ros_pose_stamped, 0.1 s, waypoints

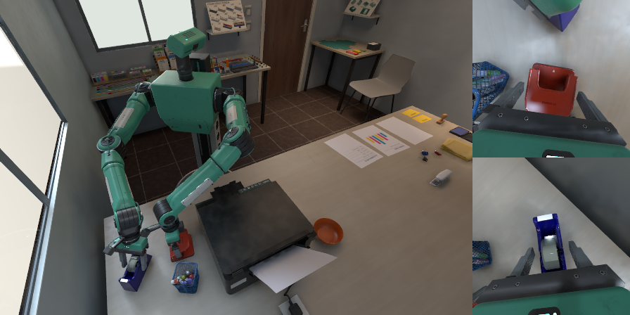R 841 8 64, 40 3 -91, 5 -100 -1, 71. L 719 135 62, 1 1 -100, -88 -48 -2, 110. Base. Camera 1105 482 927, -73 -16 -67, -19 98 -2
right_pose: {position: {x: 0.8409, y: 0.0084, z: 0.0640}, orientation: {x: -0.978, y: -0.024, z: -0.207, w: 0.009}}
right_gripper: {position: 0.0715}
left_pose: {position: {x: 0.7192, y: 0.1349, z: 0.0624}, orientation: {x: -0.859, y: 0.512, z: -0.005, w: 0.006}}
left_gripper: {position: 0.1100}
base: {forward: 0.0000, left: 0.0000, turn_left: 0.000}

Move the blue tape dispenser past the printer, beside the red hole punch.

right_pose: {position: {x: 0.8405, y: 0.0079, z: 0.0866}, orientation: {x: -0.978, y: -0.020, z: -0.207, w: 0.008}}
left_pose: {position: {x: 0.7189, y: 0.1354, z: 0.0853}, orientation: {x: -0.859, y: 0.512, z: -0.001, w: 0.007}}
base: {forward: -0.0003, left: -0.0002, turn_left: -0.001}
